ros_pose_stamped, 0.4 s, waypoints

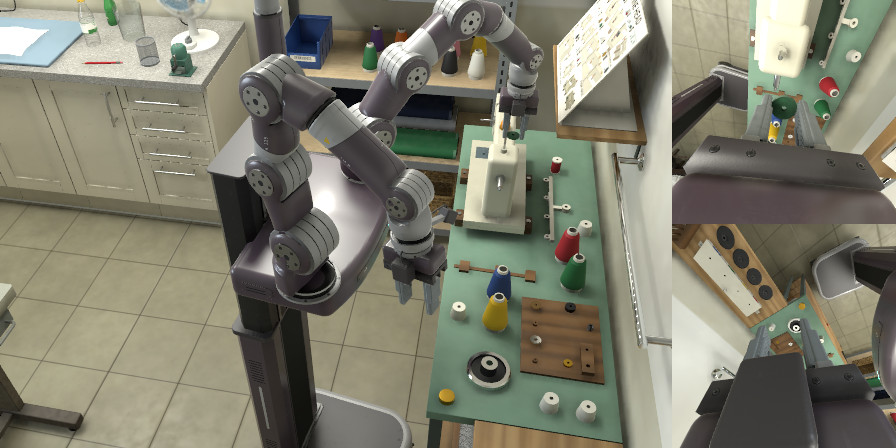R 300 -249 532, 13 -4 -99, -95 27 -14, 44. L 354 529 379, 0 -1 -100, 99 14 0, 33. Base. Camera 469 -1015 1418, -28 69 -67, 94 35 -4
right_pose: {position: {x: 0.2995, y: -0.2494, z: 0.5320}, orientation: {x: -0.602, y: 0.796, z: -0.055, w: 0.040}}
right_gripper: {position: 0.0436}
left_pose: {position: {x: 0.3544, y: 0.5292, z: 0.3785}, orientation: {x: 0.655, y: 0.756, z: -0.004, w: 0.003}}
left_gripper: {position: 0.0328}
base: {forward: 0.0000, left: 0.0000, turn_left: 0.000}

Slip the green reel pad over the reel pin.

right_pose: {position: {x: 0.2995, y: -0.2491, z: 0.5321}, orientation: {x: -0.602, y: 0.796, z: -0.055, w: 0.040}}
left_pose: {position: {x: 0.3327, y: 0.5736, z: 0.4004}, orientation: {x: 0.655, y: 0.756, z: 0.000, w: 0.002}}
left_gripper: {position: 0.0283}
base: {forward: 0.0000, left: 0.0001, turn_left: 0.000}
